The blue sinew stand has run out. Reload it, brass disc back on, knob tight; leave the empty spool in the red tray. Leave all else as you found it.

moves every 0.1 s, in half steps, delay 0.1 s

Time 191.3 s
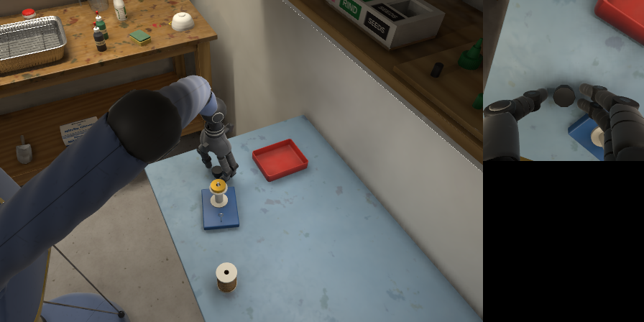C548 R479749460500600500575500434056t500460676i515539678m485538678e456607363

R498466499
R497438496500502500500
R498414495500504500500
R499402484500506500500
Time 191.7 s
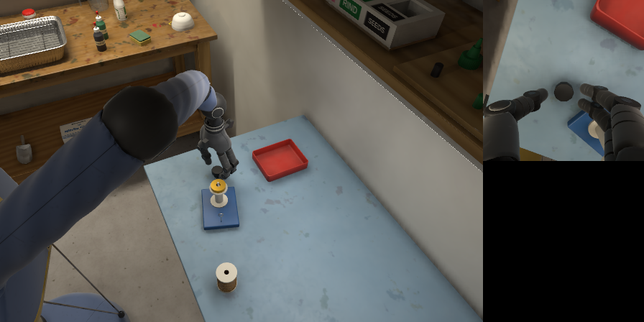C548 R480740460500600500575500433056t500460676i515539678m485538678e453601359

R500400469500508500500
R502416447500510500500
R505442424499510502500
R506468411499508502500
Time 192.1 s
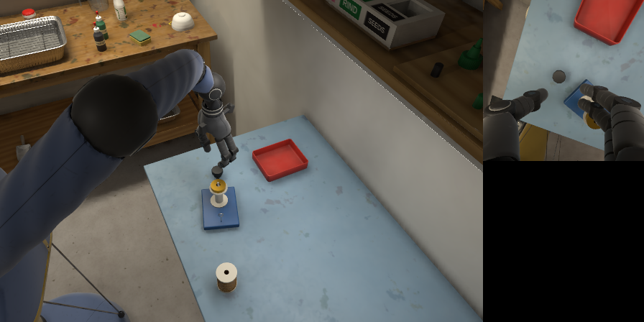C548 R480720451501600501570500429056t500460676i515539678m485538678e450590346

R507490405499508502500e512488428
R505504415497506501500e513496439
R502512438498504499500
R499512466
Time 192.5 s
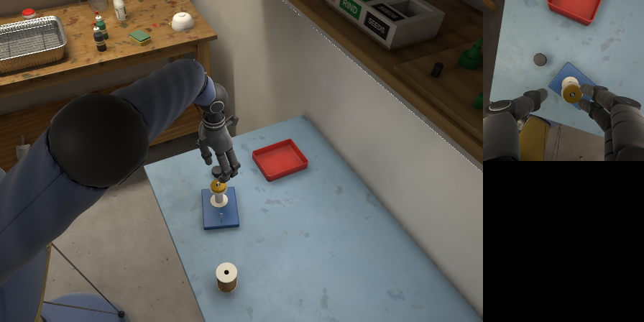C548 R482719432500600501567500426056t500460676i515539678m485538678e451587330

R499506488
hold
R496500503
hold
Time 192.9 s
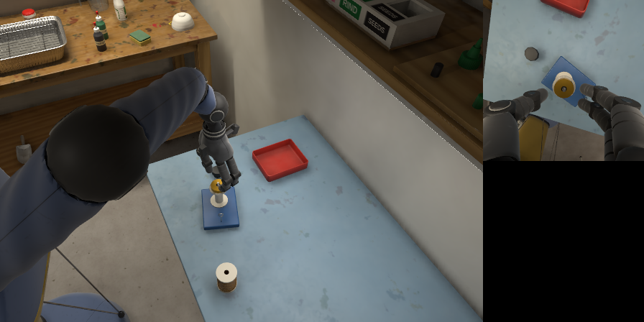C548 R482720429500600500566500425056t500460676i515539678m485538678e451587329

hold
R497500501
R496500503
hold
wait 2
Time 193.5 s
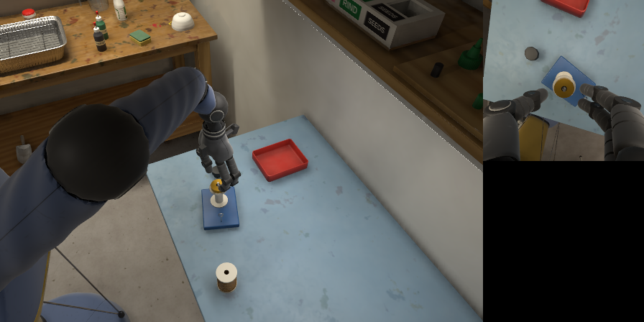C548 R482720429500600500566500425056t500460676i515539678m485538678e451587329

R497520501
R497540501
R498546504
R498536504
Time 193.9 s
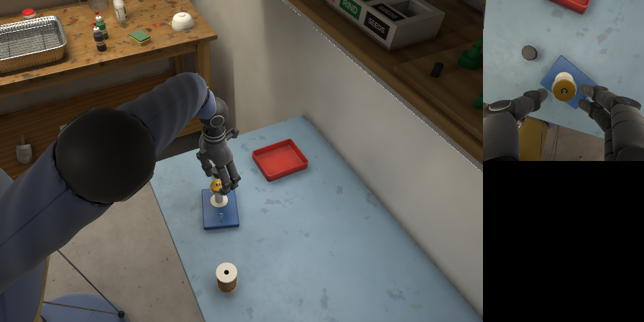C548 R482726429500600500566500425056t500460676i515539678m485538678e454590330

R497520501
R497506501500502500500
hold
hold
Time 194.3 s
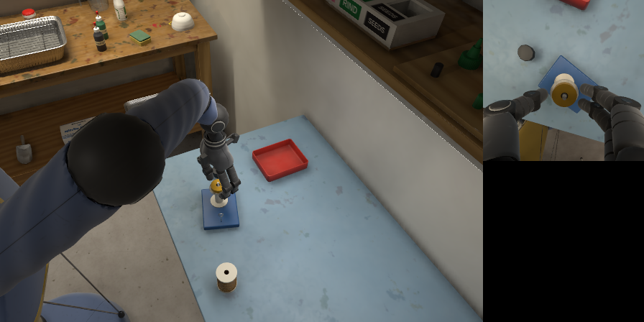C548 R482729429500600500566500425056t500460676i515539678m485538678e455592331

Rt500504500i500496500m500496500
Rt500505500m500495500
Rt500505500i500496500
Rt500505500i500496500m500495500
Rt500505500i500496500m500495500
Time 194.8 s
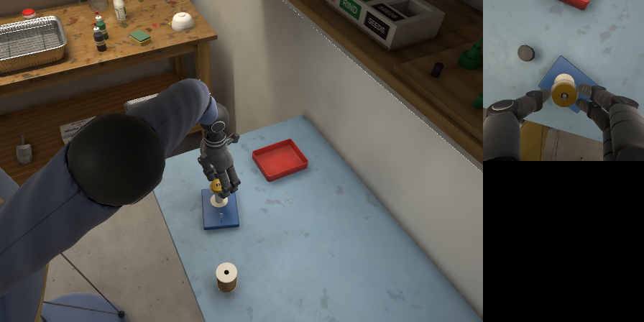C548 R482729429500600500566500425046t500465677i515535678m485533678e455592331

Rt500505500i500496500m500495500
Rt500505500i500496500m500495500
Rt500501500i500496500m500500501
Rt500499500i500496500m500501500
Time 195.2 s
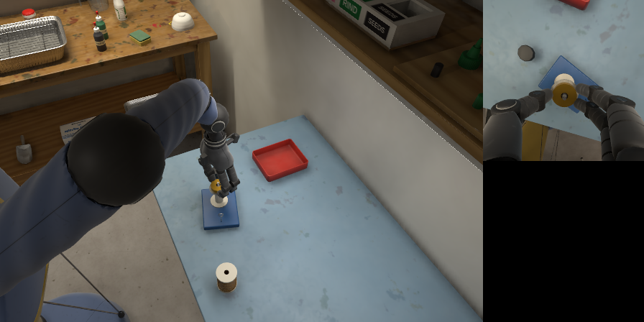C548 R482729429500600500566500425038t500469677i515530678m485530678e455592331

Ri500496501
Ri500500501
Rt500509498i500496499m500493499
Rt500514496i500492497m500489497
hold
Rt500514496i500490497m500488497
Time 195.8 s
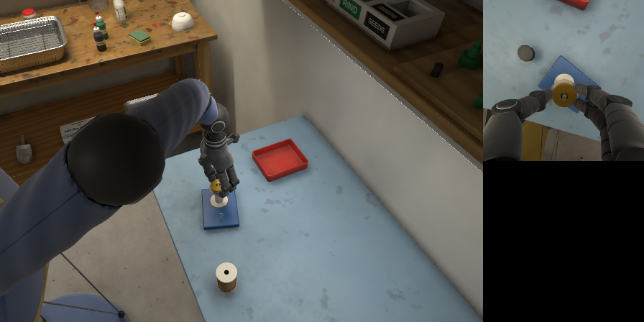C548 R482729429500600500566500425035t500471676i515527678m485529678e455592331

Rt500516494i500488496m500486496
R497498501t500518494i500487496m500485496
R497492501t500519494i500486496m500484496
R497484501i500485495m500483495
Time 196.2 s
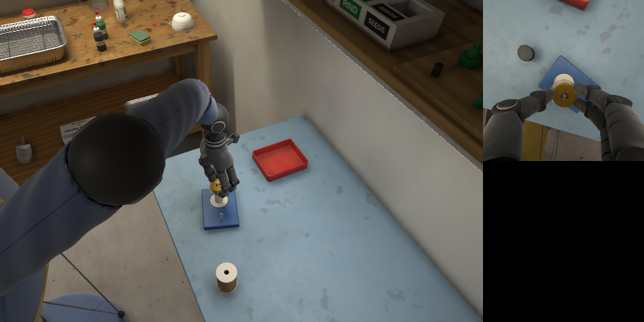C548 R482729429500600500566500425034t500472676i515527678m485529678e455591330

R496468503t500519493
R495456506t500520493m500482495
R492456525500498500500
R487464547500496500500t500522492i500484495m500481494
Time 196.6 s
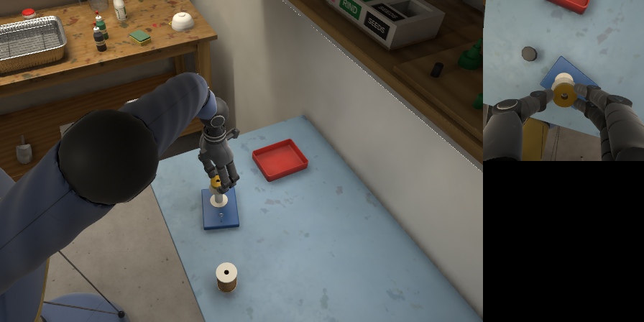C548 R482722430500600500566500425034t500472676i515527678m485529678e452588330

R483480574498492499500t500524491i500482494m500479493e486508576
R480498589498490499500t500525490i500481494m500478493e489518593
R479522590500490500500e501534592
R483544579500490500500e512546582
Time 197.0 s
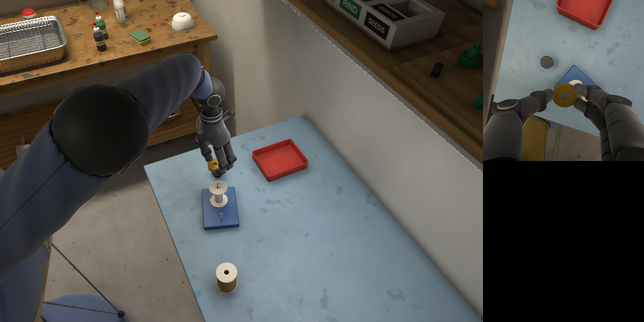C548 R479719446500600499570500429033t500472676i515527678m485529678e449589347

R488564555500492500500e521554566
R492574534503492499500e527556549
R493568514503494499500
R496548504
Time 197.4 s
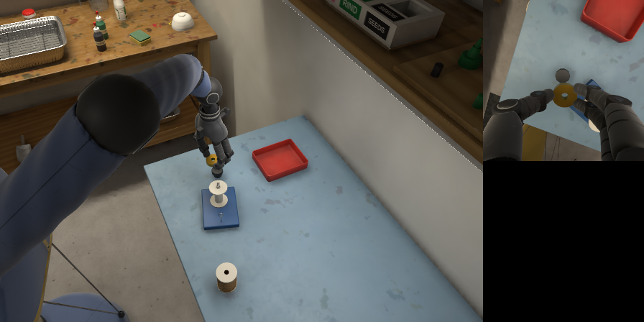C548 R477733457500600499575500433033t500472676i515527678m485529678e452598357

R496524500
hold
hold
hold
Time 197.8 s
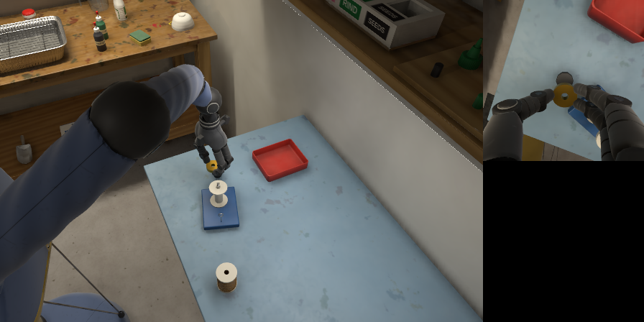C548 R476737457500600500575500434033t500472676i515527678m485529678e453599357

R505504512
R514510521
R512520520
R508524511
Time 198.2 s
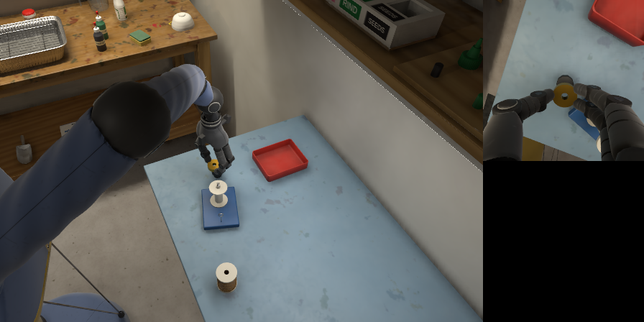C548 R479739460500600500575500434033t500472676i515527678m485529678e453602361

R502526505
R499522502
R498512499
R498502499
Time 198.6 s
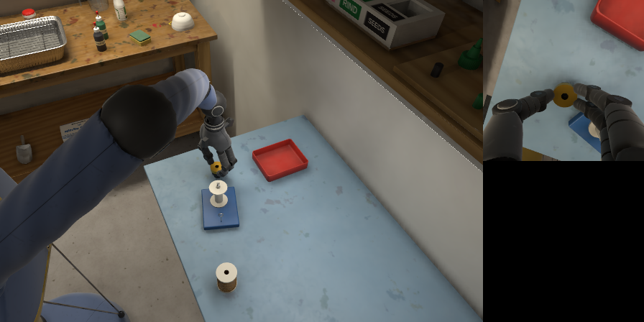C548 R479744461500600500575500434033t500472676i515526678m485529678e455605362

hold
hold
Rt500513496i500491498m500488497
R497498501t500499500i500499500m500499500
Rt500499500i500501500m500501500
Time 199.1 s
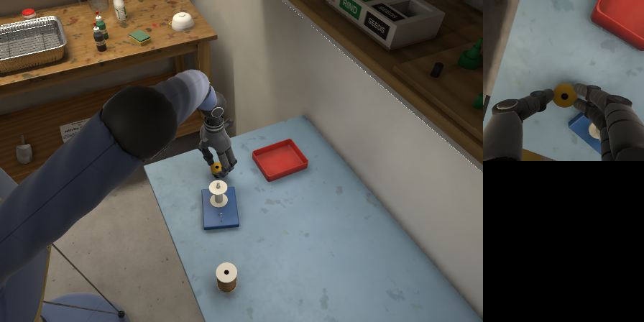C548 R479744460500600500575500434035t500471676i515527678m485529678e455605362

R497496501t500498500i500503500m500503500
R498478499t500498500i500504500m500504500
R498454499501500498500t500492500i500509500m500508500
R496428491505502494500t500484500i500516500m500514500
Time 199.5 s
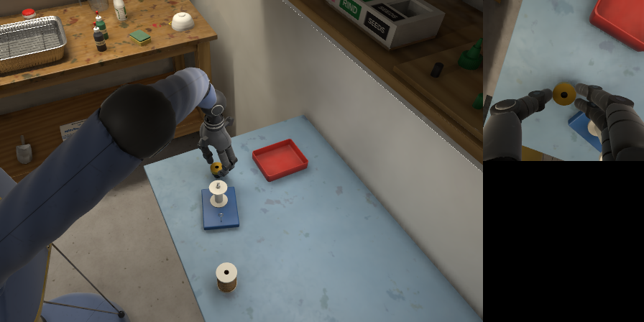C548 R480739460500600500575500434043t500467676i515532678m485534678e453602361

R494412481510504489500
R495410462514506485500
R496422442518508482500
R495450421519510480500e503462383
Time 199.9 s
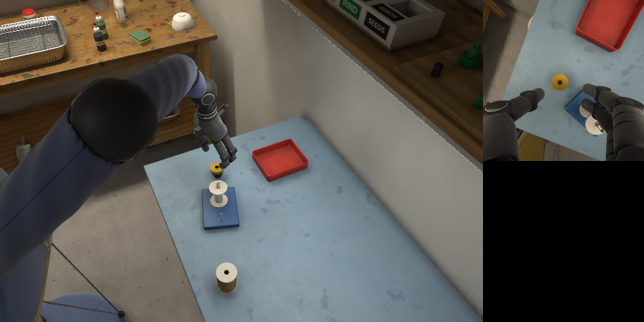C548 R479721453512599510572499431069t500453676i515545678m485545678e450589343

R494478405520510479500e508476377
R494496401518508482500e514490379
R495502408516506486500e514502391
R497512431512504490500e516512423
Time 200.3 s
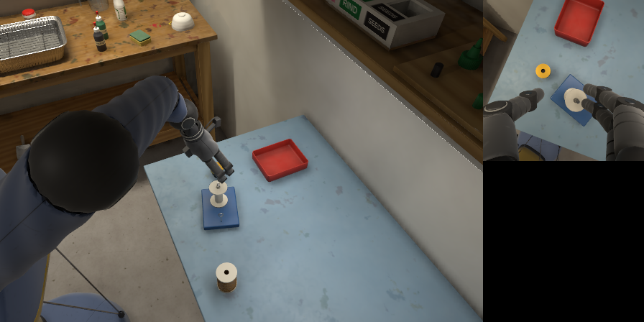C548 R479719433526594523567499426070t500453676i515545678m485546678e450584317

R496520455507504495500
R496514480
hold
hold
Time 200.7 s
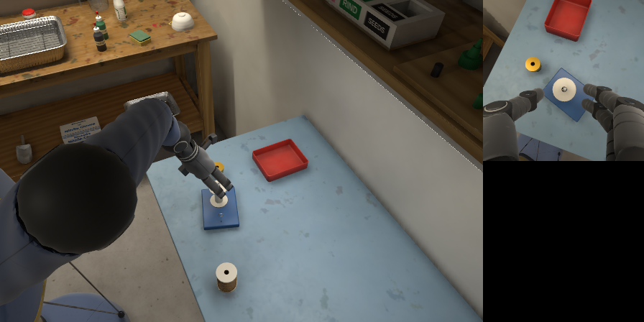C548 R479721427529592526566500425070t500453676i515545678m485546678e451584310

R506518510t500501500i500499500m500499500
R514540516
R512564513498500499500
R504576506e541550534
